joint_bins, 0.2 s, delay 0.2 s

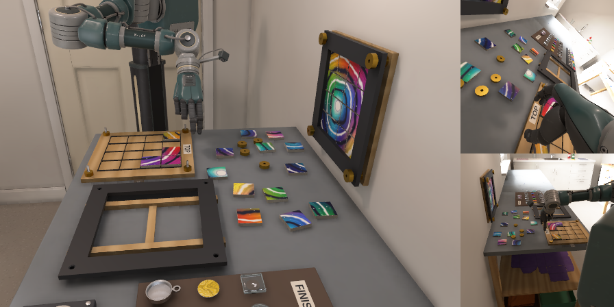R joints 74 72 -85 114 44 -83 93, 513 -353 74, 1 1 -100, 69 -72 0, 61, tips 15 8 124, 24 85 125, 7 85 125, -10 41 66, -22 39 59. Torso joints 665. Base. Camera 1139 -1023 452, -53 71 -46, 79 61 2

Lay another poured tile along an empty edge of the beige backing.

128 111 131 106 127 128 125 163 128 128 128 128 128 128 128 128 128 128 128 128 128 128 128 128 128 128 128
